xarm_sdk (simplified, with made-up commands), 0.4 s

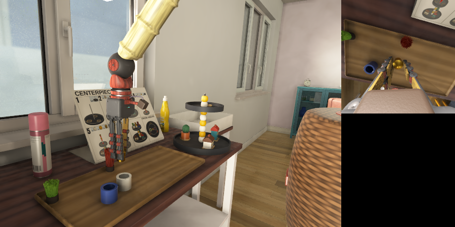R 681 146 101, 0 1 -100, 22 -97 -1, 30. Base. Camera 197 611 361, 53 -83 -19, -84 -54 4
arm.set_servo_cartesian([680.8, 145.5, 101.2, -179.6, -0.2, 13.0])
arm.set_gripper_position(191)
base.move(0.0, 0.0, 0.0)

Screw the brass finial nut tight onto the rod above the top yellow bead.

arm.set_servo_cartesian([670.8, 66.7, 162.4, -179.8, 0.1, 27.7])
arm.set_gripper_position(173)
